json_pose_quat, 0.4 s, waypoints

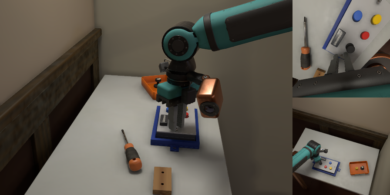R 697 36 58, 0 0 -100, -48 -88 0, 17. Camera 498 747 470, 34 -84 -42, -92 -39 3
{"arm": {"position": [0.697, 0.036, 0.058], "rotation": [0.000, -0.968, 0.250, 0.001], "gripper": 0.017}}

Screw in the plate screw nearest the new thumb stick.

{"arm": {"position": [0.697, 0.036, 0.053], "rotation": [0.000, -0.982, 0.190, 0.002]}}
